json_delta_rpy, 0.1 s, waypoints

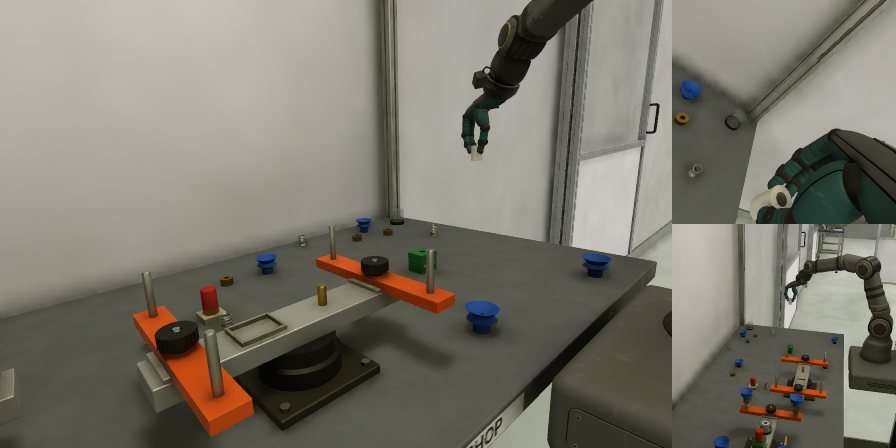R 507 -235 195, 0 -1 -100, 91 -41 1, 15, tips 13 25 104, 18 51 105, 3 53 105. Base. Camera 58 506 247, 76 -61 -23, -63 -77 -6

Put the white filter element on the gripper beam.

{"arm": {"position": {"x": -20.6, "y": 78.2, "z": -8.2}, "rotation": {"roll": 0.5, "pitch": 0.5, "yaw": 2.8}, "grip": 0.00, "thumb": {"thumb_x": 0.8, "thumb_y": 9.1, "thumb_z": -2.8}, "index": {"index_x": -0.8, "index_y": -4.6, "index_z": -2.1}, "middle": {"middle_x": 0.2, "middle_y": -1.7, "middle_z": -0.8}}, "base": {"forward": 0.0, "left": -0.8, "turn_left": 0.0}}
